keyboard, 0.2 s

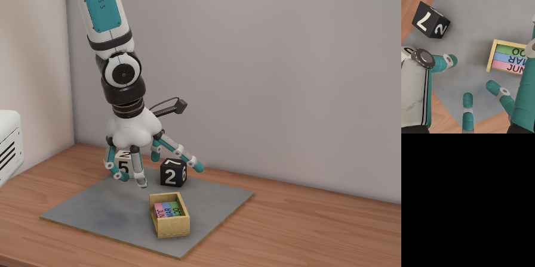R -111 523 1237, 13 94 32, -53 34 -78, 62, tips 0 -39 146, 113 -36 129, 23 31 147, -23 31 147, -112 -36 130. Base. Camera 618, 0 34 94, 100 -1 0

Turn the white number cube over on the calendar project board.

> a9 r1 w23 k3 q14 j2
